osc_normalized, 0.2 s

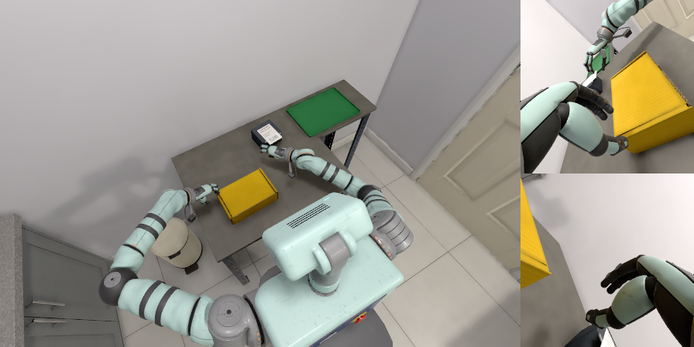R 630 -157 917, 65 19 -74, 53 58 62, 36, tips 13 15 105, 17 63 105, 4 63 105. L 527 146 951, 5 -19 -98, -32 93 -20, 36, tips 13 -15 104, 18 -64 105, 3 -64 105. Base. Camera 6 135 1852, 49 -20 -85, -47 -88 -7

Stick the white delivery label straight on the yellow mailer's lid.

[0.023, -0.237, -0.002, 0.235, -0.131, -0.280, 0.08, 0.000, 0.000, 0.000, 0.000, 0.000, 0.000, 0.000, 0.006, 0.000, 0.033, 0.061, 0.017, -0.012, -0.019, -0.123, 0.07, 0.000, 0.000, 0.000, 0.000, 0.000, 0.000, 0.000, 0.000, 0.000, 0.000, 0.000, 0.000]
